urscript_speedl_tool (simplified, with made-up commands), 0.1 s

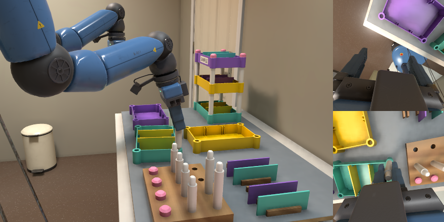R 35 266 746, 25 97 5, 19 0 -98, 18. L -197 177 1138, 0 100 0, 46 0 -89, 94. Base. Camera 394, 0 29 96, 100 0 0

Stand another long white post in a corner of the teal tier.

right: speedl(in_tool([-0.006, 0.003, 0.016, 0.00, 0.00, 0.00]), a=5)
right: rq_move(255)
left: speedl(in_tool([0.000, 0.000, 0.000, 0.00, 0.00, 0.00]), a=5)
left: rq_move(0)
set_base([0.000, 0.000, 0.00])
